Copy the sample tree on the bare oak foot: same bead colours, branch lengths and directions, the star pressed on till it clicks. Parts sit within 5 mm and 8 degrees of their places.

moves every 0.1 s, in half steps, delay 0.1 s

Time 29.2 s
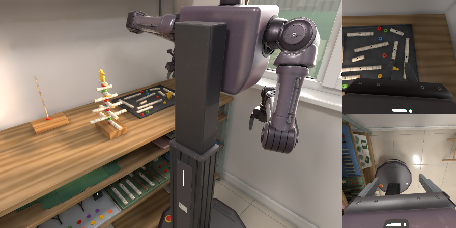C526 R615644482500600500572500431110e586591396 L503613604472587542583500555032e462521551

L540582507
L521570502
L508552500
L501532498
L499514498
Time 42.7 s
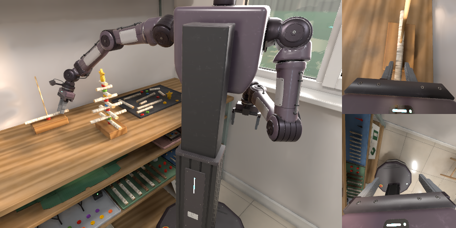C526 R598644501500600500590500457110e598592411 L344631524464587466432500573031e432532518

L546462537500506500500
L557460546498514501500
L560466551499524502500
L562474555497534503500
L563480561497538503500
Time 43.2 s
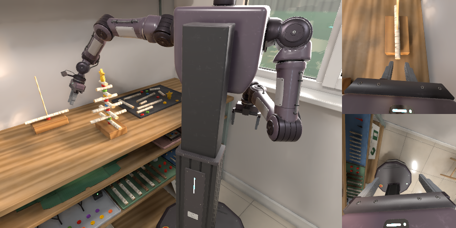C526 R598644501500600500590500457110e598592411 L358622537457586472446500584031e428517511

L567486566499538504500
L570488570499536504500
L572490571499536504500
L573492573499536504500
L573494573499536504500
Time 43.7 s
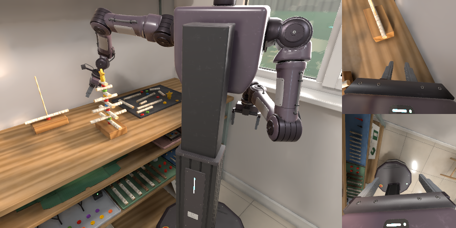C526 R598644501500600500590500457110e598592411 L378619557446584489479500598031e428513509

L575496572499538504500
L577498574501538504500
L578500576501536504500
L578500577501536504500
L580502577501538504500
